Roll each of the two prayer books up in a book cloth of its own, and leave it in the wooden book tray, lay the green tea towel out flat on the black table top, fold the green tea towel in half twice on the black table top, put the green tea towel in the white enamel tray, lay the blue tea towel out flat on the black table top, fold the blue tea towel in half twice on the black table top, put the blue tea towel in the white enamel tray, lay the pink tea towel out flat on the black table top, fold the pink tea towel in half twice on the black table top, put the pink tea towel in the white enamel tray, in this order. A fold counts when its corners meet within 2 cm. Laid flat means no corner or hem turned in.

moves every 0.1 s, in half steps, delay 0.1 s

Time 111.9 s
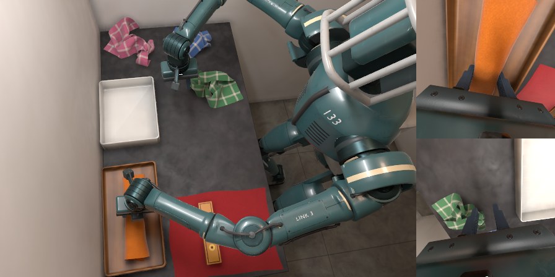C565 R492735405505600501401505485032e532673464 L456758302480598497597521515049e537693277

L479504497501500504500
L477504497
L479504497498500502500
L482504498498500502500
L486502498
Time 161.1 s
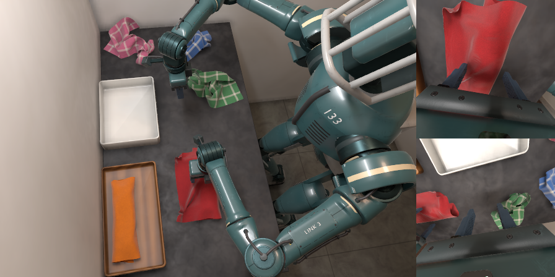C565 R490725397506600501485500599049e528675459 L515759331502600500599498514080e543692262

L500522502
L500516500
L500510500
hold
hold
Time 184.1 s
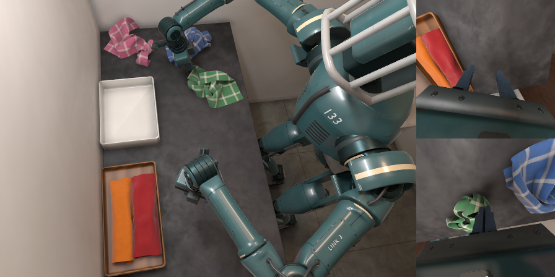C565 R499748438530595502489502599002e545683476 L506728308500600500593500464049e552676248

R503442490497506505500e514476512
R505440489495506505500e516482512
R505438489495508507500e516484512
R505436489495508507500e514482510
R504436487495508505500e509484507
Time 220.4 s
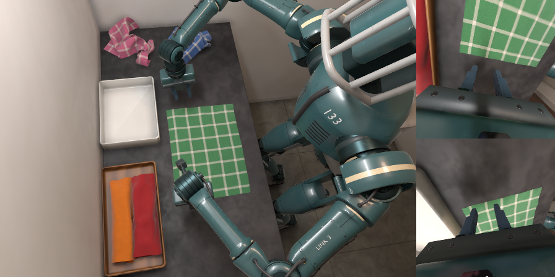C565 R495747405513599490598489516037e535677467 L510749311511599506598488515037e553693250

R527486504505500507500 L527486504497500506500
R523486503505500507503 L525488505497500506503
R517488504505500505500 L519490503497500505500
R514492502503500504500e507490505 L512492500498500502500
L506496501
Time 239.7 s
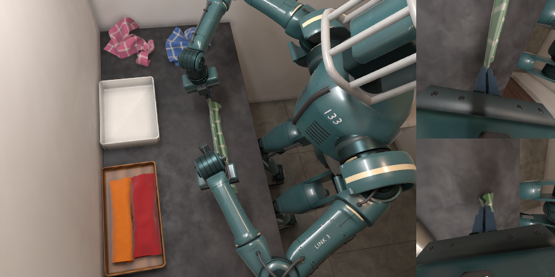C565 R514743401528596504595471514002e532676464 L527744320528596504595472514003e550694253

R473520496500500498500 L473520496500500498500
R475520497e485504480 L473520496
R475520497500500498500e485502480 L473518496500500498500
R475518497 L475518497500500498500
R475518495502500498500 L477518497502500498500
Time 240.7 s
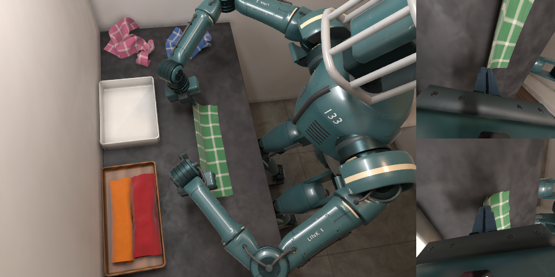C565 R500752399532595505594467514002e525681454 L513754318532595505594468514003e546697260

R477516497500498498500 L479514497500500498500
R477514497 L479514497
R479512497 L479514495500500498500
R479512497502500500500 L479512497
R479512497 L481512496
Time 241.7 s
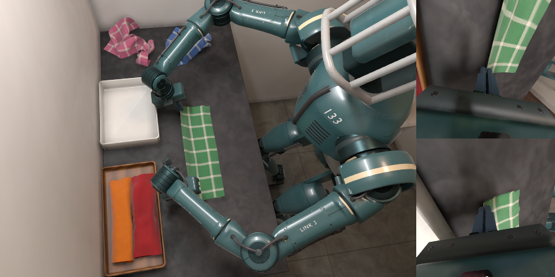C565 R489759397535594505593465514002e521685444 L502761317535594505593465514003e542699268

R484508498500500498500 L483506496500500498500
R488506500 L488506498
R490504499 L492504499
L496502499
R498500500
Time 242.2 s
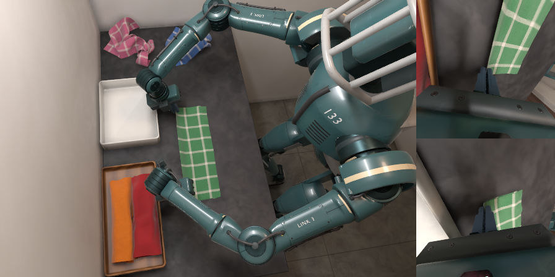C565 R486761397536593505592464514002e520687441 L499762316535593505592464514003e541699271

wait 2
R502494500 L502494500
R504488501 L504488501
R506480501 L504480501
R506476501502500502500 L506478501500500502500
R506474503e501480510 L508474501
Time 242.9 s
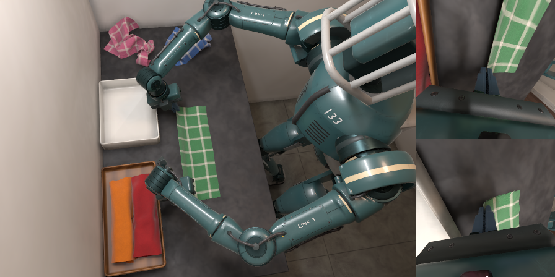C565 R487757397535594505593465514002e520685443 L500758317535594505593465514003e541697269

R508474503e501480510 L508474501
R510474503500502500500 L508472501
R510474503 L510472501
R510472501 L512472502
R512472500 L514472502
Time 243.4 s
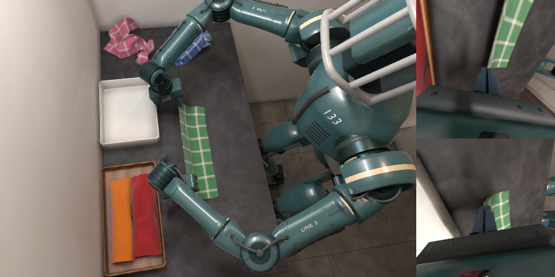C565 R489750397534594505593465513002e521680447 L503752317534594505593465514003e542695266

R514470502 L514470502
R517468504 L516468502500500500500
R519468504 L519468504
R521468503 L519470503e504476485
R521468503 L520470501e504468483
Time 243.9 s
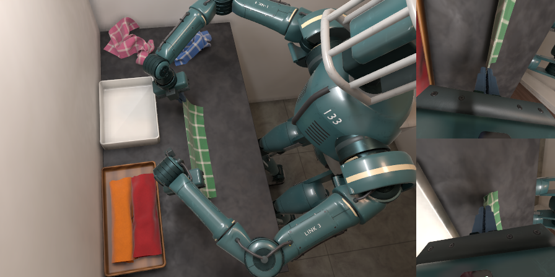C565 R494742398534594506593466513002e523676451 L507743318534594505593466514003e543691262

R521470503 L521470503e504474485
R523474503 L523474503
R525478503 L525476503
R525480503 L525478505
R525480505 L525480505
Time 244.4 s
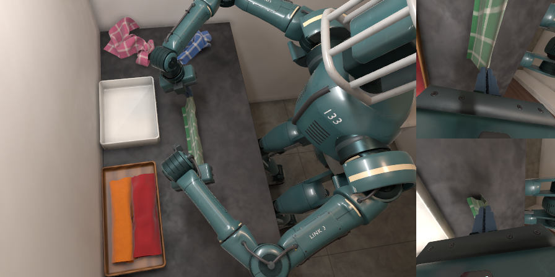C565 R500735399534594506593465513002e526673456 L513736318534594505593466514003e544687259

R529480504 L527482504
R531482504 L531482504e508482485
R531484504 L533484504e508470483
R533486506e515492520 L533488506
R533490506e515488518 L533492506
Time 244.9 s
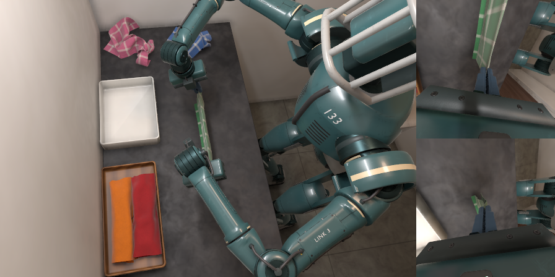C565 R508730400534594506593466514002e529671461 L521731320534594505593465514003e546682255

R533494504e512494514 L533494506
R535498503500500498500e515504520 L533498506502500500500
R537498505e515500518 L535498505
R539500507 L539502505
R541502506500500498500 L541502504
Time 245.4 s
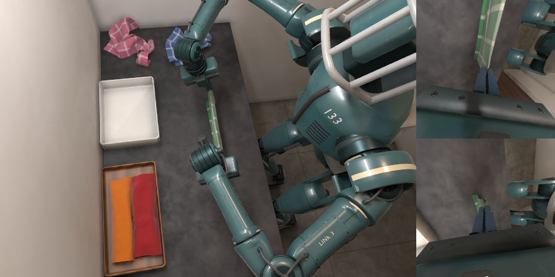C565 R519729402534594506593465514002e533671465 L532730321534594506593465514003e549682252

R543502506 L541500506
R543502506 L544502508500500498500
R543502506500500498500 L543504506
R543502506 L543504506
R543502506499500496500 L541502506502500498500
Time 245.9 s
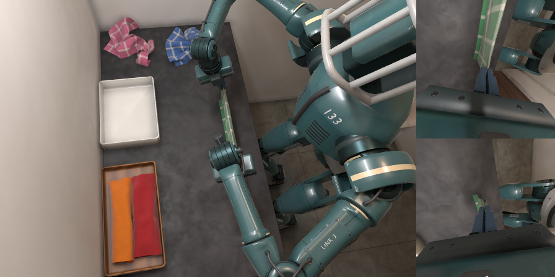C565 R529730403535593505592464514002e538672470 L543731323535594505593465514003e551683249

R541502504 L541502506501500496500
R537502505502500498500 L537504505
R535502505502500498500 L535504505
R531502506 L531502506
R527502504500500498500 L527502504500500498500
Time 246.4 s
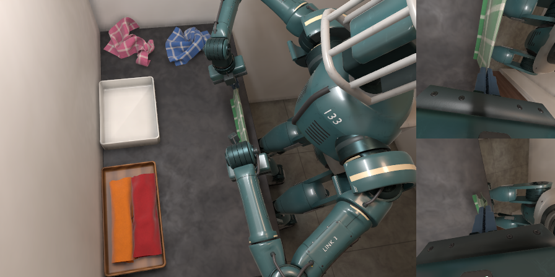C565 R540730405537593506592463513002e541673473 L553732324536593506592463514003e552685248

R523502503 L523502503
R516500502 L516502502
R508500501 L508500501
hold
hold
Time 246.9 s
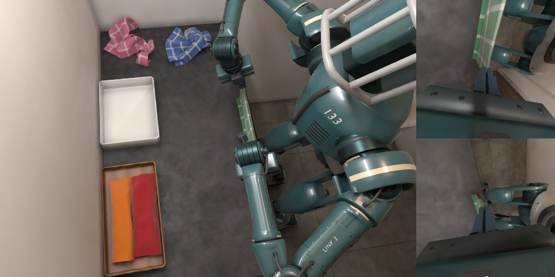C565 R544731406537593506592462513002e542673474 L557732325537593506592462514003e553685248

hold
hold
hold
hold
hold
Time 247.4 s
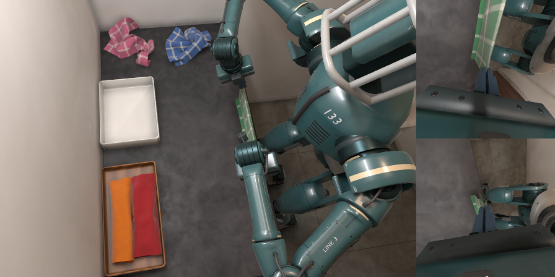C565 R544731406537593506592462514002e542673474 L557732325537593506592462514003e552685248

hold
hold
hold
hold
hold
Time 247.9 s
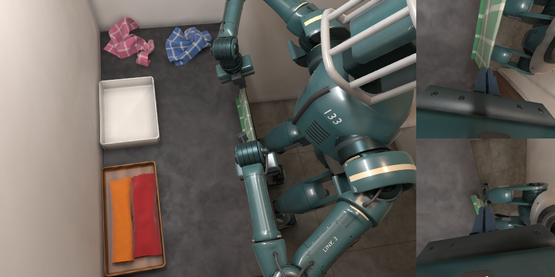C565 R544731406537593506592462514002e542673474 L557732325537593506592462514003e552685248

hold
hold
hold
hold
hold
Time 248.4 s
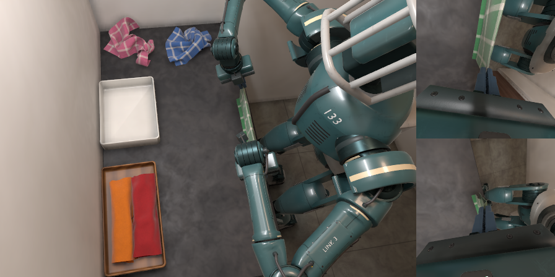C565 R544731406537593506592462514002e542673474 L557732325537593506592462514003e552685248

hold
hold
hold
hold
hold
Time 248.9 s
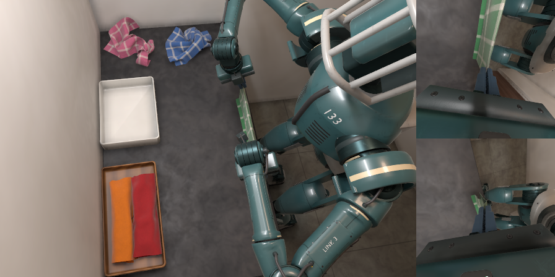C565 R544731406537593506592462514002e542673474 L557732325537593506592462514003e552685248

hold
hold
hold
hold
hold
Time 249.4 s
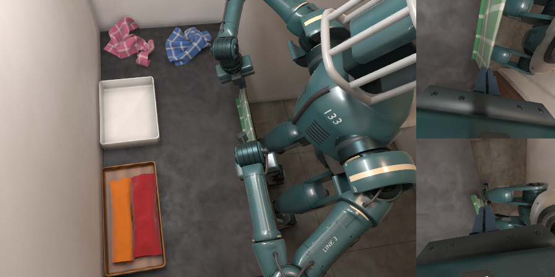C565 R544731406537593506592462514002e542673474 L557732325537593506592462514003e552685248

hold
R512500500501500496500 L510502503501500496500
R523502503501500492500 L523502503501500492500
R533504506500500488500 L533504504502500488500
R539504505502500486500 L537504505502500486500
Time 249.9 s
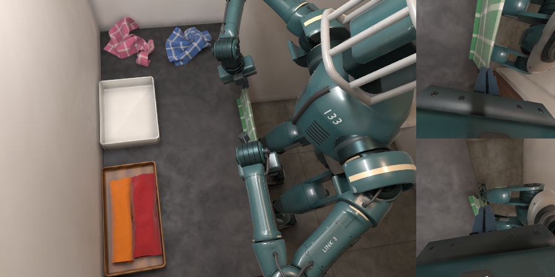C565 R550731406543590506589456513002e543674475 L563733326543590507589456513003e553687248

R541504504502500484500e502498502 L541506506502500484500
R543504506502500482500e505502503 L544506508504502483500
R541506506502500484500 L541506506504502483500e502512502
R537506505502500486500 L537508505502500486500
R529508504502500488500 L529508504500500488500
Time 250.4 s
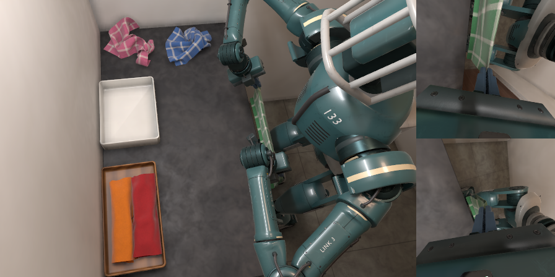C565 R559733408555583508582444513002e544675476 L572734327555583508582445512003e554690248

R521510503503500492500 L521510503501500490500
R512512502501500494500 L512512502501500494500
R506516501 L506518499
R502522500500500498500 L502524500500500498500
R502528500500500498500 L502528500
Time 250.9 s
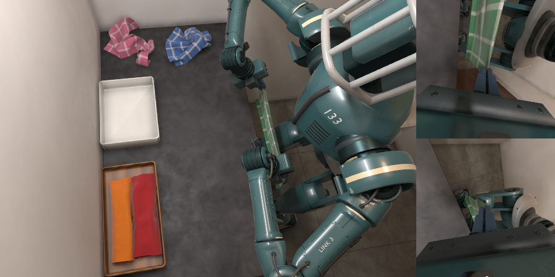C565 R563737408559580509579440512002e543677475 L576738328559580509579440512003e554694248

R504532501500500498500 L502532500502500498500
R504534501500500498500 L502534500502500498500
R502534500 L502534500500500498500
R500534500 L502532500
R500530500 L500530500
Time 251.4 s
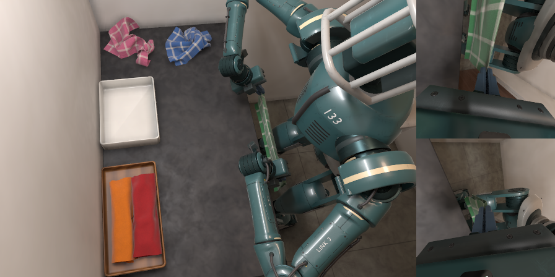C565 R563746408561579509578439512002e542681474 L576747328561579509578439511003e556699249

R500526500500500498500 L500526500
R498522500 L498522500
R494518499500500500500 L492518499
R486516498500500502500 L486518498
R479516497500500502500 L481516496
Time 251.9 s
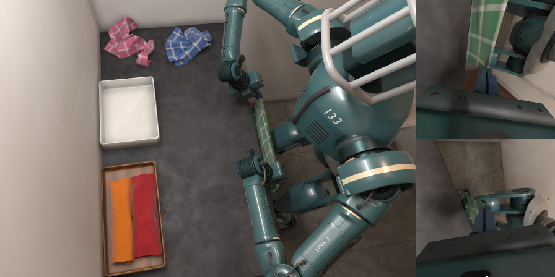C565 R562752408561579509578439512002e541684473 L575753328561579509578439511003e557701249

R475516497500500502500 L475516495500500502500
R473516496501500504500 L473514496
R471514496 L471512496498500502500
R469512496498500502500 L469512496498500502500
R469510496498500502500 L469510496501500504500
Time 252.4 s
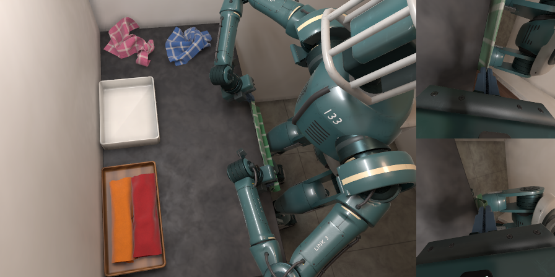C565 R553756407559580508579440512002e538685470 L566757326559580509579440512003e556702250

R471508496 L471508496
R473506496500500502500 L473506496
R475506495500500502500 L473504496498500502500
R475506495500500502500 L475504495
R475504497500500502500e488492489 L475504497
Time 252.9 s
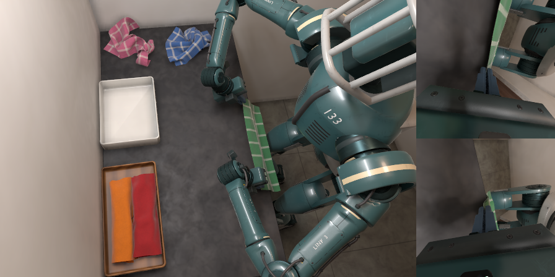C565 R546758406558581509580442512002e536686467 L559759325557581508581442512003e555701251

R473504498500500502500e488492489 L475504497500500502500
R473504496500500502500 L475502495
R475502495 L473502496500500502500
R473502498498500502500 L473502496
R473504498 L475504495498500502500
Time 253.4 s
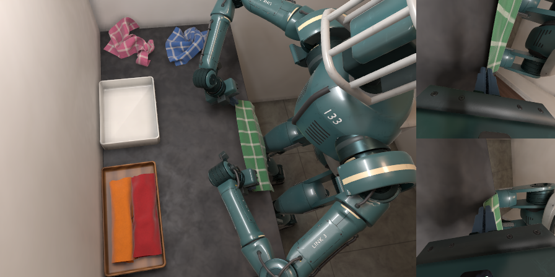C565 R539758405556582508581443512002e533685465 L552760324556582509581443512003e553701252

R473504496500500502500 L473504496
R473502496 L473502496500500502500
R473502498500500502500 L473502498
R473502496501500504500 L473502498500500502500
R471504496 L471502496
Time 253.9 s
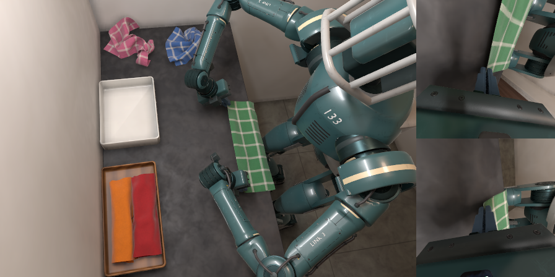C565 R533759404555583508582445512002e531685462 L546760323555583508582445512003e552700254

R469502496 L471502494
R469502496498500502500 L469502496498500502500
R469502496 L467502496
R465504495 L465502495
R463504493500500502500 L463502493500500502500
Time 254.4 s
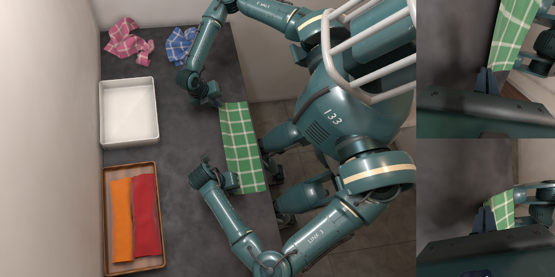C565 R523760402554584508583446512002e528686458 L536761322554584508583446512003e549700257

R459504494 L461502493
R457502496 L459502494
R457502494500500502500 L457502494500500502500
R457504494 L457502494
R457504494500498502500e484498472 L457502494
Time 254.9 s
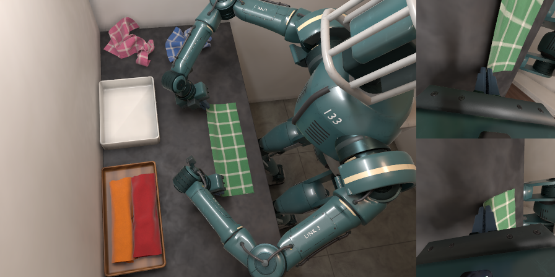C565 R512760401553585508584447512002e525687452 L525762320552585508584447512003e546699261

R459502496500498502500e487496476 L459502494498500502500
R461502495500500502500e489500477 L463502495
R465502495500500502500e489500477 L467502494
R469502496500500502500 L469502496
R475500497 L477502497500500502500
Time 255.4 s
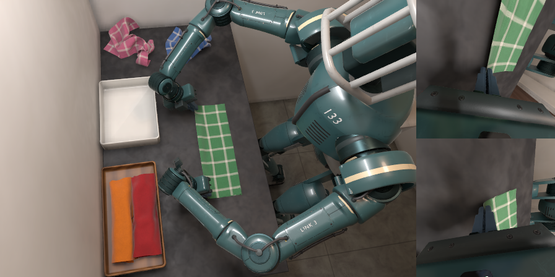C565 R502761399551585508584448513002e521687446 L515762319552585508584448512003e543698267

R481500497 L484500498
L490500497
hold
hold
hold
hold
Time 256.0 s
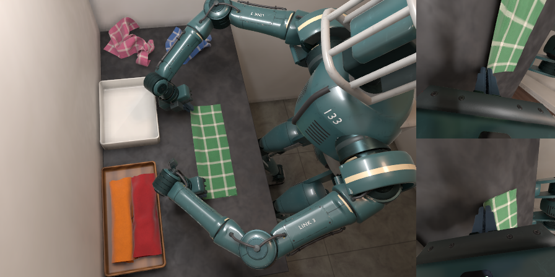C565 R500761399551586508585448513002e521687444 L513762318551586508585449512003e542698268

R498500500500500500510 L500500500500500500510
R498500500500500500516 L500498500500500500516
R500498500
R500496500498500500503 L498496500500500498503
R494494499 L494494499
